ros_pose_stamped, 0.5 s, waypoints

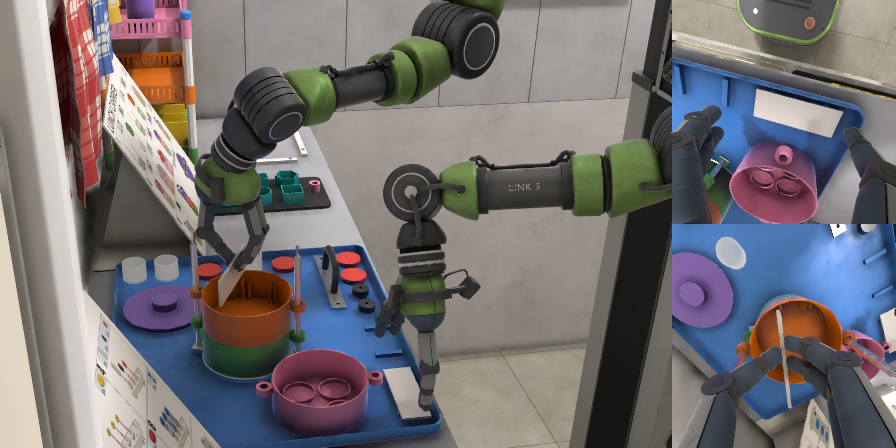R 579 10 159, -7 3 -100, -91 41 7, 0, tips 0 -9 144, 12 7 146, -12 7 147. L 367 161 61, 7 -16 -99, -12 98 -16, 124, tips 0 71 145, 12 -70 147, -12 -70 147. Base. Camera 660 1103 761, -18 -87 -45, -98 19 2
right_pose: {position: {x: 0.5789, y: 0.0104, z: 0.1593}, orientation: {x: 0.544, y: -0.839, z: -0.030, w: 0.021}}
right_gripper: {position: 0.0000}
right_thumb: {thumb_x: 0.0000, thumb_y: -0.0087, thumb_z: 0.1444}
right_index: {index_x: 0.0115, index_y: 0.0072, index_z: 0.1464}
right_middle: {middle_x: -0.0115, middle_y: 0.0074, middle_z: 0.1465}
left_pose: {position: {x: 0.3666, y: 0.1610, z: 0.0611}, orientation: {x: -0.063, y: 0.994, z: -0.081, w: 0.029}}
left_gripper: {position: 0.1238}
left_thumb: {thumb_x: 0.0000, thumb_y: 0.0710, thumb_z: 0.1455}
left_index: {index_x: 0.0115, index_y: -0.0700, index_z: 0.1467}
left_middle: {middle_x: -0.0115, middle_y: -0.0698, middle_z: 0.1468}
base: {forward: 0.0000, left: 0.0000, turn_left: 0.000}

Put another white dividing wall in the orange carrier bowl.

right_pose: {position: {x: 0.5786, y: 0.0104, z: 0.1596}, orientation: {x: 0.543, y: -0.839, z: -0.030, w: 0.021}}
right_thumb: {thumb_x: 0.0000, thumb_y: 0.0020, thumb_z: 0.1398}
right_index: {index_x: 0.0115, index_y: -0.0021, index_z: 0.1419}
right_middle: {middle_x: -0.0115, middle_y: -0.0020, middle_z: 0.1420}
left_pose: {position: {x: 0.3653, y: 0.1660, z: 0.0515}, orientation: {x: 0.001, y: 1.000, z: 0.001, w: -0.002}}
left_gripper: {position: 0.1233}
left_thumb: {thumb_x: 0.0000, thumb_y: 0.0709, thumb_z: 0.1455}
left_index: {index_x: 0.0115, index_y: -0.0695, index_z: 0.1469}
base: {forward: 0.0001, left: -0.0002, turn_left: 0.000}
